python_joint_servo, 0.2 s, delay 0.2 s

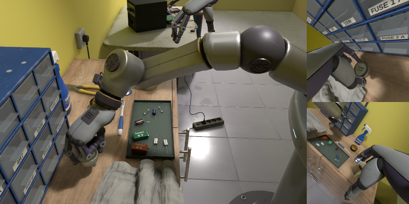R joints -36 25 102 -37 32 31, 517 0 239, 0 0 -100, 88 47 0, 106, tips 16 -12 136, 28 115 137, 6 116 138, -18 116 134. L joints 6 54 66 -69 54 94, 697 447 62, 1 3 -100, -45 -89 -3, 25, tips 16 -17 137, 26 -85 138, 5 -31 81, -11 -27 72. Camera 394 842 565, 25 -78 -58, -95 -30 0
right.servo_j([-0.626, 0.435, 1.787, -0.653, 0.551, 0.536])
right.gripper.move(0.106)
right.move_thumb(0.016, -0.012, 0.136)
right.move_index(0.028, 0.115, 0.137)
right.move_middle(0.006, 0.116, 0.138)
right.move_ring(-0.018, 0.116, 0.134)
left.servo_j([0.111, 0.938, 1.144, -1.198, 0.947, 1.637])
left.gripper.move(0.025)
left.move_thumb(0.016, -0.017, 0.137)
left.move_index(0.026, -0.085, 0.138)
left.move_middle(0.005, -0.031, 0.081)
left.move_ring(-0.011, -0.027, 0.072)

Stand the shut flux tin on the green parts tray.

left.servo_j([0.088, 0.878, 1.294, -1.252, 0.912, 1.725])
left.gripper.move(0.010)
left.move_thumb(0.018, -0.029, 0.135)
left.move_index(0.025, -0.072, 0.136)
left.move_middle(0.005, -0.032, 0.079)
left.move_ring(-0.011, -0.028, 0.070)
